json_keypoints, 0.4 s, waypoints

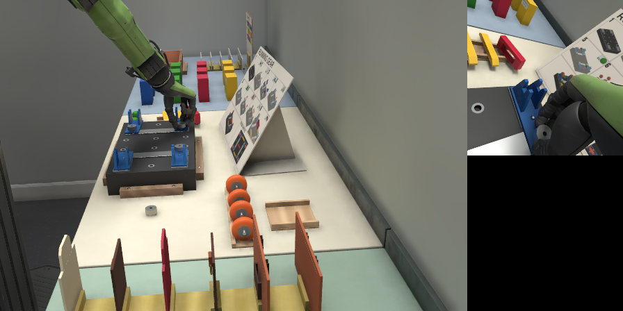R 248 -487 82, 1 -1 -100, 93 -38 1, 17, tips 15 29 124, 24 59 125, 6 62 125, -10 40 62. Base. Camera -987 -1122 566, 86 33 -39, 35 -94 -3
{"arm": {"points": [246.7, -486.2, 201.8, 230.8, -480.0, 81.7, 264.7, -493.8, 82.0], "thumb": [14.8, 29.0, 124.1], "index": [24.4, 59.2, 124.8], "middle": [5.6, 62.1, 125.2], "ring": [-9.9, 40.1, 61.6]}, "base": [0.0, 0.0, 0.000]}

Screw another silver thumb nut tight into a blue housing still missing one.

{"arm": {"points": [249.8, -489.8, 202.2, 240.7, -478.9, 82.6, 255.1, -495.3, 82.0], "thumb": [18.5, 57.0, 112.9], "index": [21.3, 47.7, 119.6], "middle": [5.4, 47.3, 118.1], "ring": [-9.9, 41.1, 57.0]}, "base": [0.2, 0.0, 0.001]}
